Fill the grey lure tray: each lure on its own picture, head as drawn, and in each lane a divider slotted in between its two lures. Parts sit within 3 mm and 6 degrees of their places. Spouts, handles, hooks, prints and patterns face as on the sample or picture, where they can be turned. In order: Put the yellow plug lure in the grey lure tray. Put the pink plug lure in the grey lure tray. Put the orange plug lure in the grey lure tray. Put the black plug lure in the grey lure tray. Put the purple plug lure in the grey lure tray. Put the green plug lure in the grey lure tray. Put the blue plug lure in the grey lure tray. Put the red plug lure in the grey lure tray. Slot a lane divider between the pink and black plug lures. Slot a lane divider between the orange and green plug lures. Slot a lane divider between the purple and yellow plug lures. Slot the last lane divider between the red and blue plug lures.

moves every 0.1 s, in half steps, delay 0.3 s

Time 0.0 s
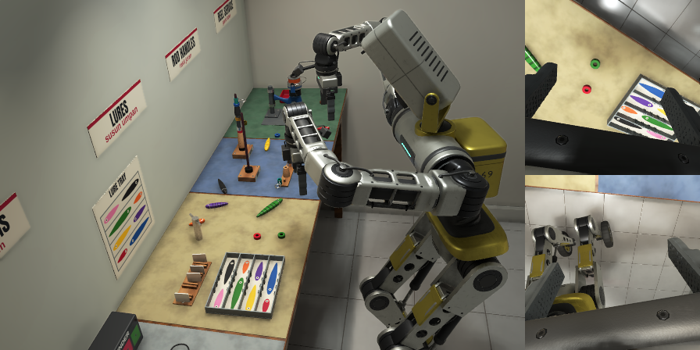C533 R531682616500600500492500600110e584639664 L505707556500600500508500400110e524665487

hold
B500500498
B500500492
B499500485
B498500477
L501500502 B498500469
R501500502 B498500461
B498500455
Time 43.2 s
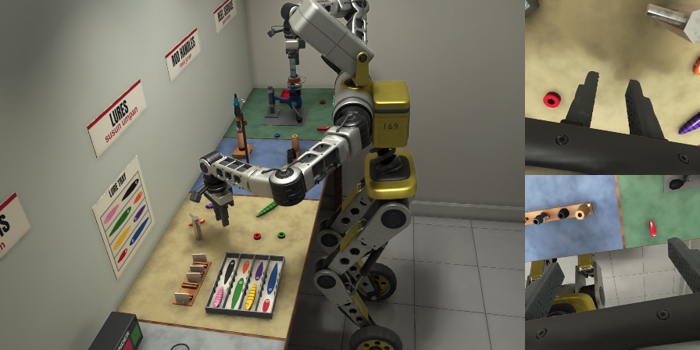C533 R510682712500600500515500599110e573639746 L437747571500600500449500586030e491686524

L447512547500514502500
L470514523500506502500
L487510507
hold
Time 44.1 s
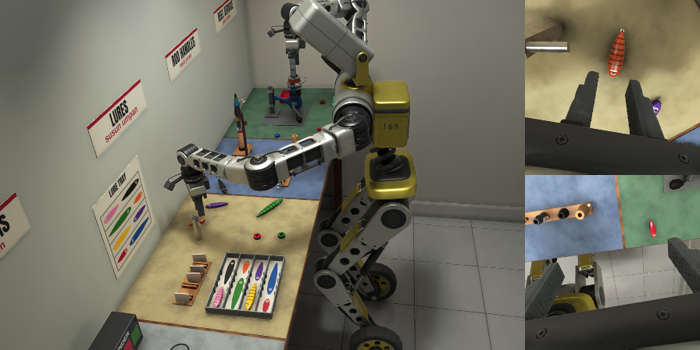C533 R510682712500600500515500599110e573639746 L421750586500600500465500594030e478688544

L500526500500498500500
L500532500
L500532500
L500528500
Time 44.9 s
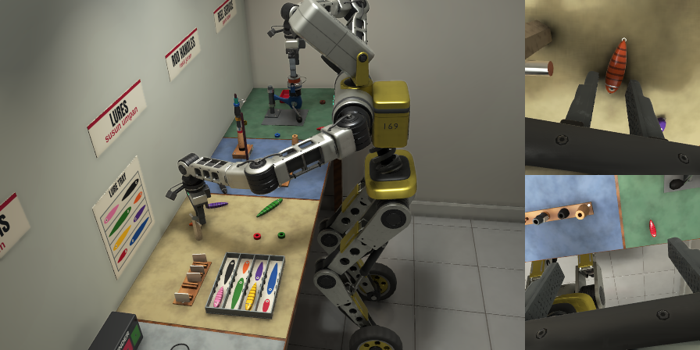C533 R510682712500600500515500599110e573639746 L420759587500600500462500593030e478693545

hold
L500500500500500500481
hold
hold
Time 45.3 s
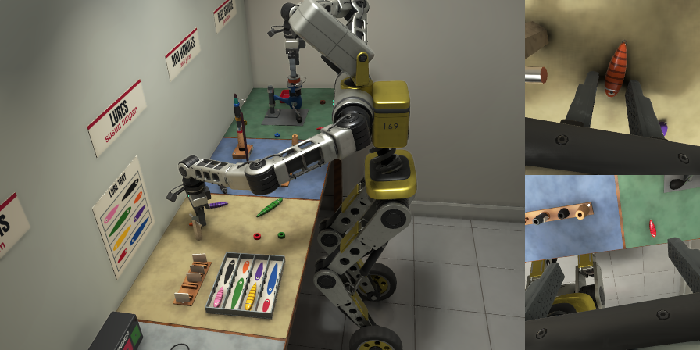C533 R510682712500600500515500599110e573639746 L420760587500600500462500593029e478693545

hold
L500500500500500500493
hold
L500500500500500500504
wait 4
L500484500
L502466500500498500500
L510442503500488500500
L523432510500478500500
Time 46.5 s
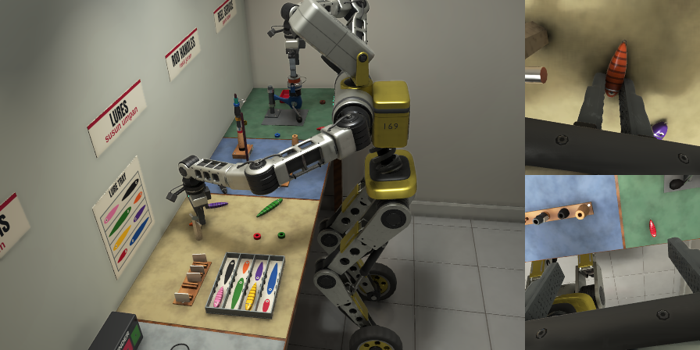C533 R510682712500600500515500599110e573639746 L420760587500600500462500593016e478692545

L547446515500472500500
L569472515500472498500
L582492488500468498500e532490445
L583500456500466498500
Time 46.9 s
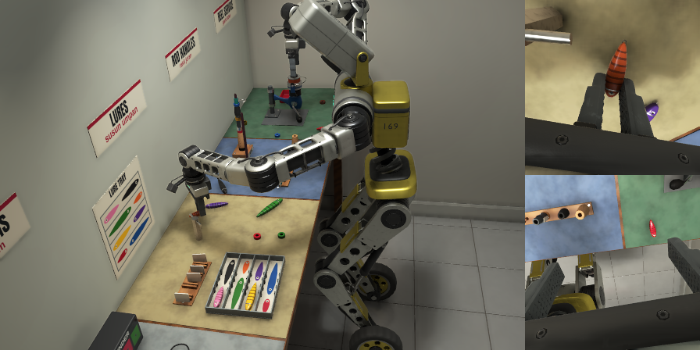C533 R510682712500600500515500599110e573639746 L425747589499600500450499587016e480687541

L577502429500464500500
L569502416500464498500
L557502407500462498500
L548502400500462498500
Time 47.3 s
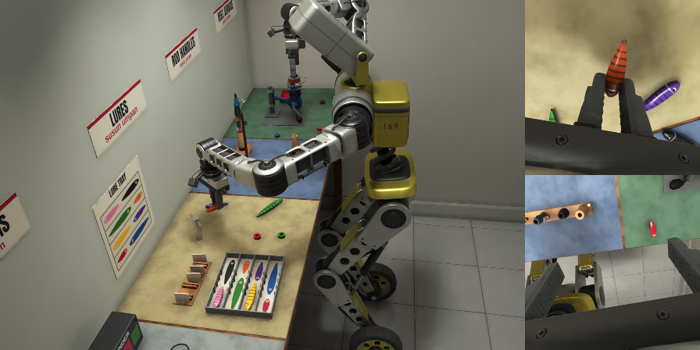C533 R510682712500600500515500599110e573638746 L440746583499600500433500574016e489686526

L540502397500464500500
L534500397500464500500
L529502394500462498500
L526506396500464498500
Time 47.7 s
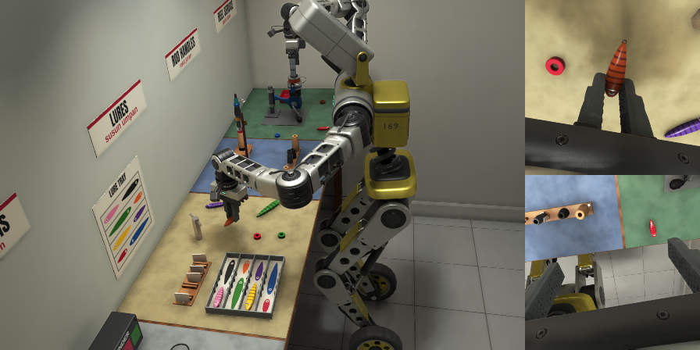C533 R510682712500600500515500599110e573639746 L452746563500600500415500553016e506684512

L522516404500470500500
L516526419498476500500
L511528449498486500500
L504522478500494500500
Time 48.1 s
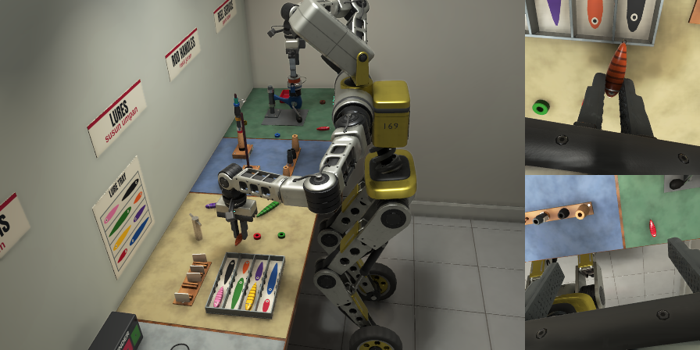C533 R510682712500600500515500599110e573639746 L458747541500600501404500528016e522682504

L501512494
hold
hold
hold
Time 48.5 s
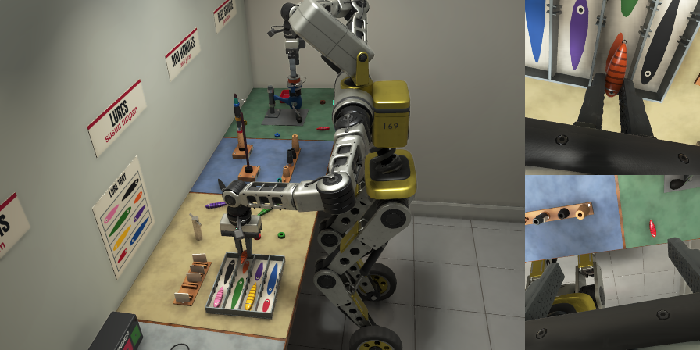C533 R510682712500600500515500599110e573639746 L460752532500600500402500519016e525682503

hold
L500506500
L502514500
L502522500498500500500
L500526500
L500526500
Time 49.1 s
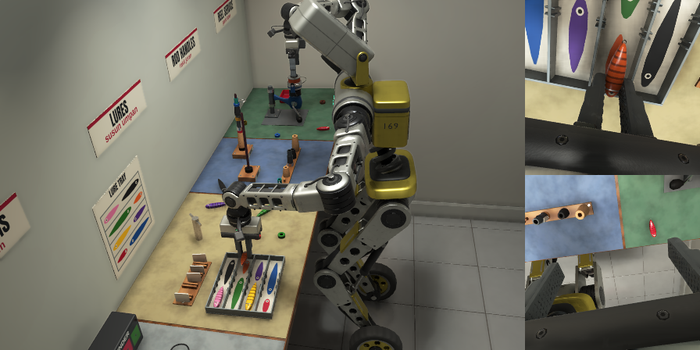C533 R510682712500600500515500599110e573638746 L460753532500600500402500519016e525682504

L500522500
L500512500
L500504500
hold
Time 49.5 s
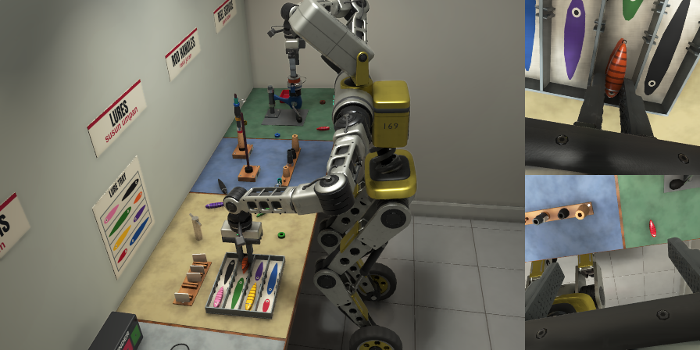C533 R510682712500600500515500599110e573638746 L460758532500600500402500519016e523683504

hold
L500500500500500500510
L500500500500500500503
L500492500
L500476500
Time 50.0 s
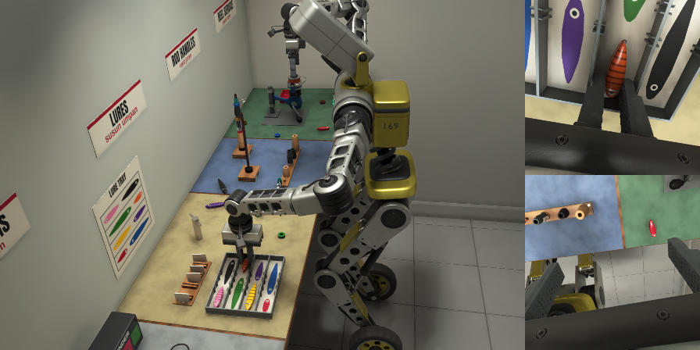C533 R510682712500600500515500599110e573638746 L460759532500600500402500519016e523683504

L500464500
L500462500
L497466508502508500500
L494474522500522500500
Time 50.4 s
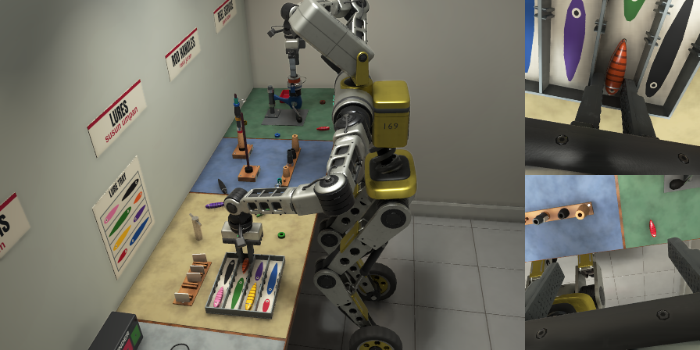C533 R510682712500600500515500599110e573638746 L460756532500600500402500519019e524682504

L489482549500542500511
L480486578500566500500
L476488598500580500500e435506524
L473492606500584500500
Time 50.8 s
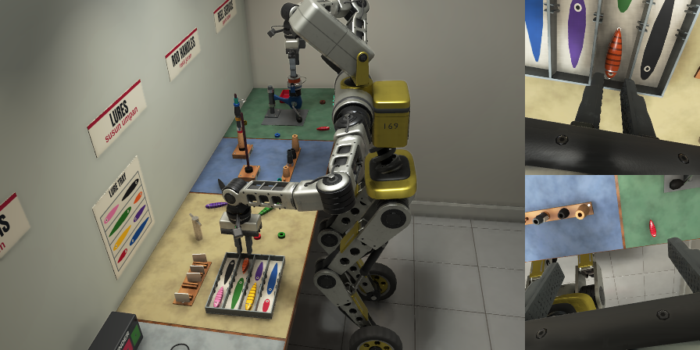C533 R510682712500600500515500599110e573638746 L459749535500600500405500530020e522682504

L475494606500586500500
L475498606500586500500
L476498604500584500500
L474498604500584500500
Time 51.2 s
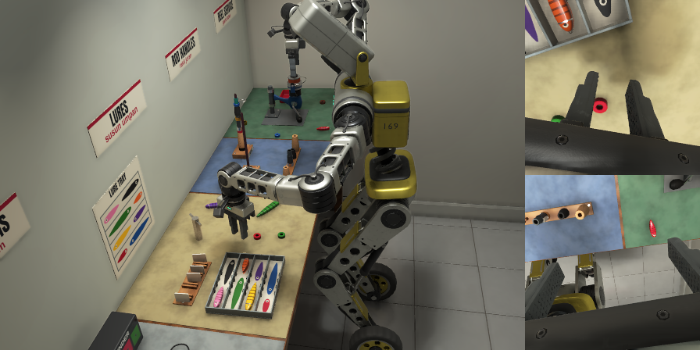C533 R510682712500600500515500599110e573639746 L454747559500600500444500583030e507684511

L473498606500586500500e429502565
L475500606500586500500e433500572
L475500606500584500500e438504578
L476502604502584500500e444504583
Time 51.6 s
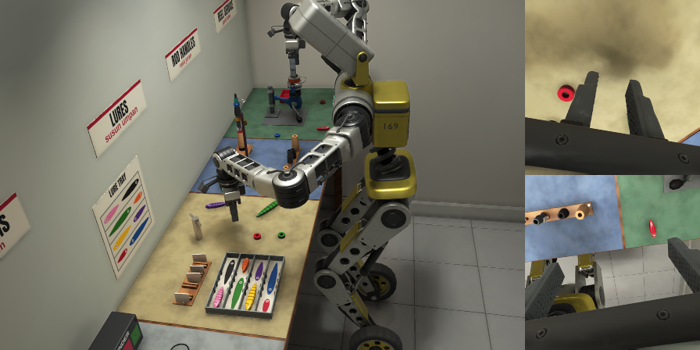C533 R510682712500600500515500599110e573639746 L448747581500600500504500600030e491686524

L476504604502586500500
L473504606500586500500
L476504604500580502500
L476506600502568502500
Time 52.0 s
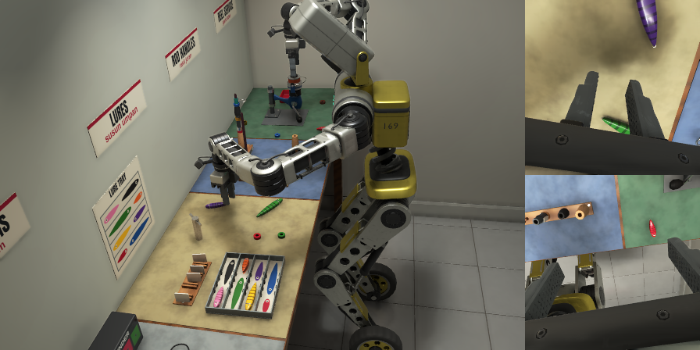C533 R510682712500600500515500599110e573639746 L444747601500600500556500583030e479687542

L480510580502550500500
L487512553500528500500
L493510525500512500500
hold
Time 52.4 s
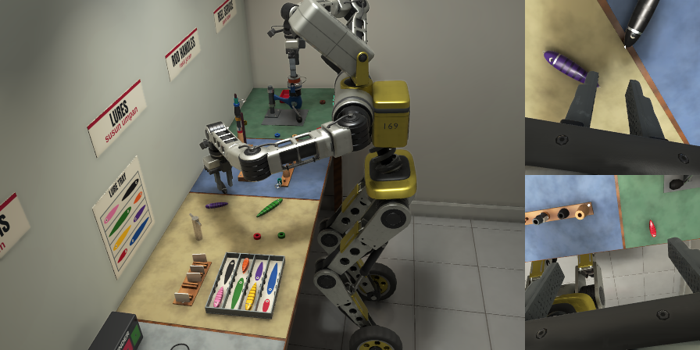C533 R510682712500600500515500599110e573638746 L438748623500600500591500542030e472688561

hold
L500500500
hold
L500502504500498502500
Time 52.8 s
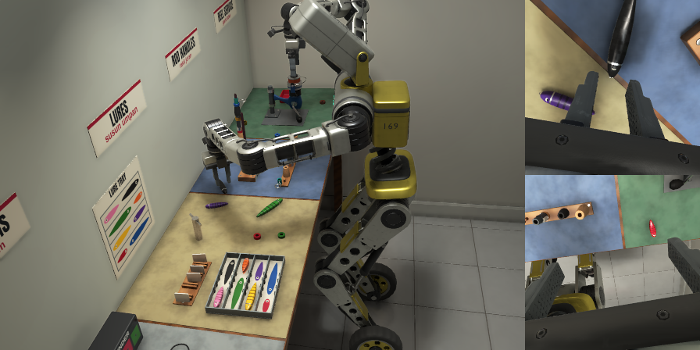C533 R510682712500600500515500599110e573639746 L437750628500600500594500534030e472688565

L499506510500494502500
L497512514502494500500
L496518516502492500500
L497524514500492500500
L497532512
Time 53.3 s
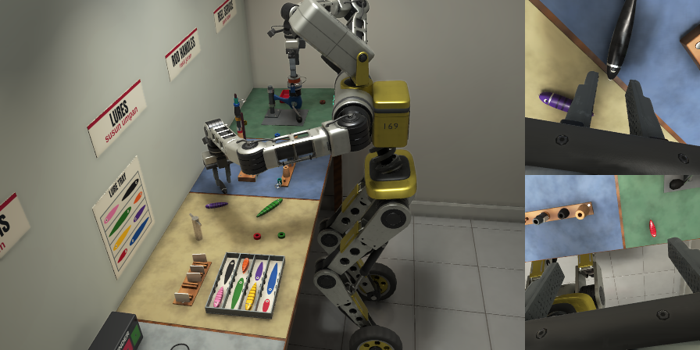C533 R510682712500600500515500599110e573639746 L437751630500600500593500536030e472689567

L497534506500498500500
L500530502
L500520500
L500510500
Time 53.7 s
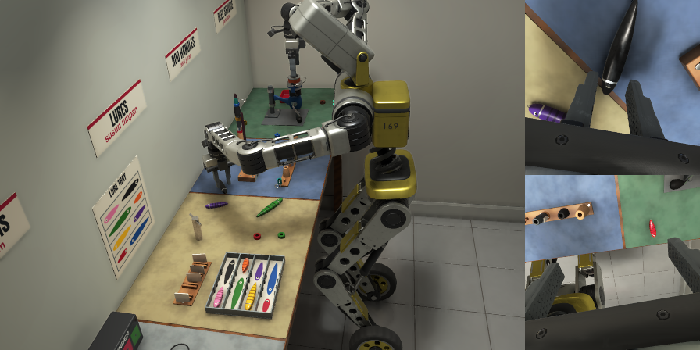C533 R510682712500600500515500599110e573639746 L436756632500600500592500540030e472692570

L500504500
hold
L500500500500500500482
hold
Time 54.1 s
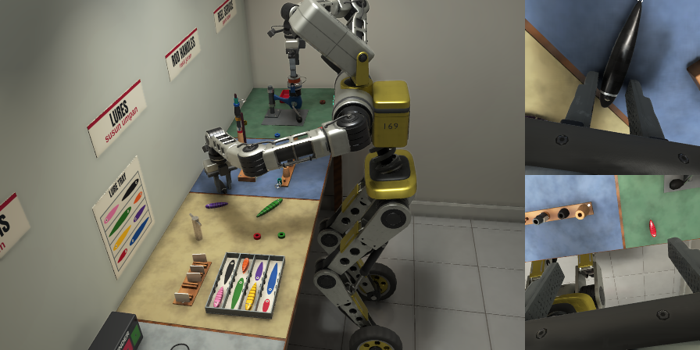C533 R510682712500600500515500599110e573639746 L436760632500600500592500540030e472694570

hold
hold
hold
hold
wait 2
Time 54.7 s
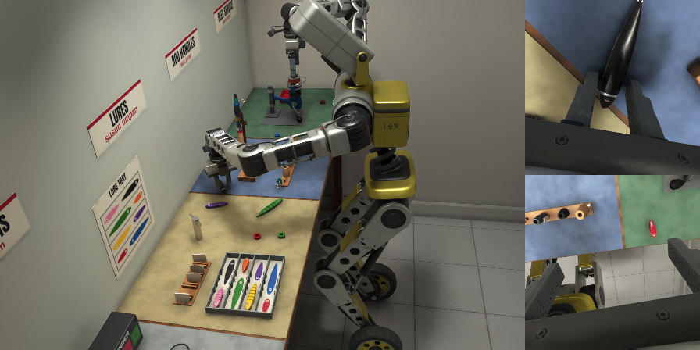C533 R510682712500600500515500599110e573639746 L436760632500600500592500540019e472694570

hold
L500500500500500500490
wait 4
L500484500
L502466496500496500500
L508448481500474500500
L518440460498450500500
L531450431500432500500
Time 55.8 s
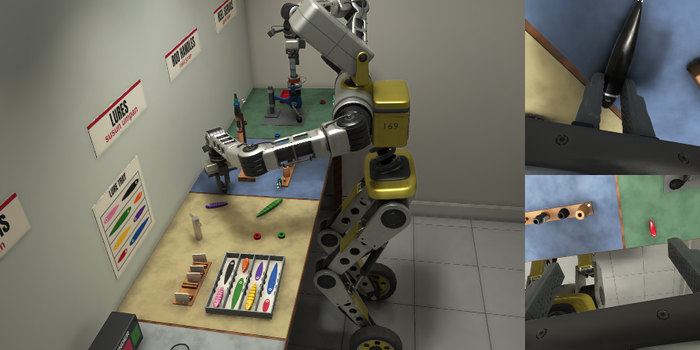C533 R510682712500600500515500599110e573639746 L436757632500600500591500541019e472692569

L541470410500424498500
L546486398500420498500
L546494396500418498500
L543500394500418498500
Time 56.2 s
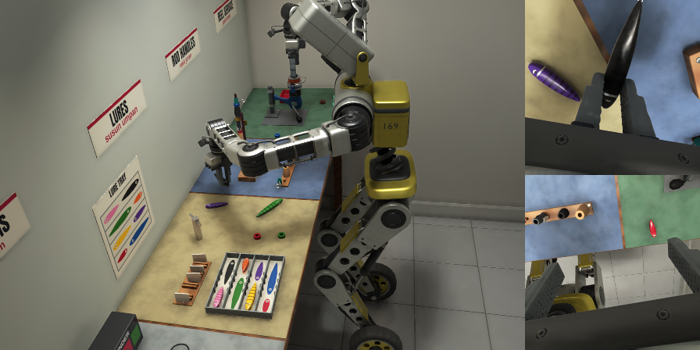C533 R510682712500600500515500599110e573639746 L442747618499600500564500577019e474688554

L539502391500418498500
L531502389500418500500e565488410
L521500388498418500500
L511500387500418498500
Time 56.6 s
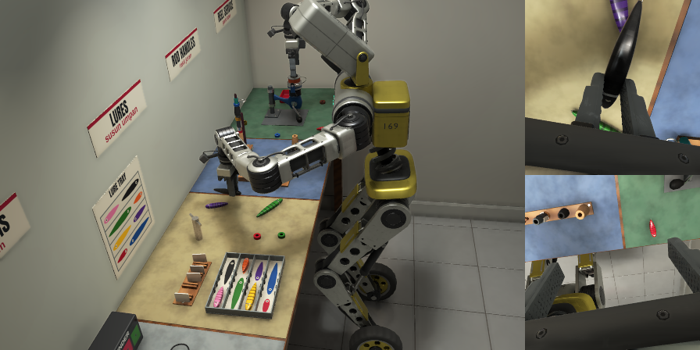C533 R510682712500600500515500599110e573639746 L450746599499600500517500599019e485687532

L505500386500418498500
L497502387500420500500
L489500388498420500500
L485502388500420500500
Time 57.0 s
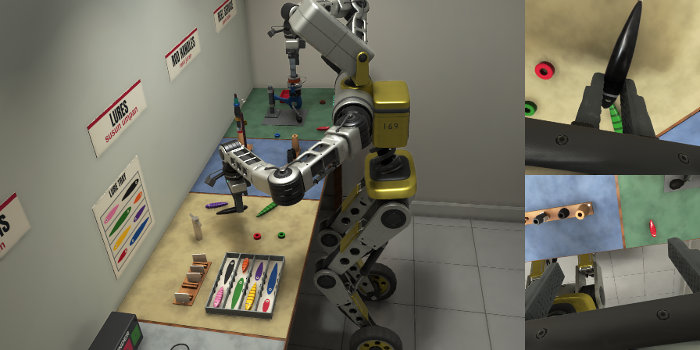C533 R510682712500600500515500599110e573639746 L455746572500600500450499587019e500685516

L483508388500422500500
L482518396500434500500
L485524410498450500500
L492524441498470500500
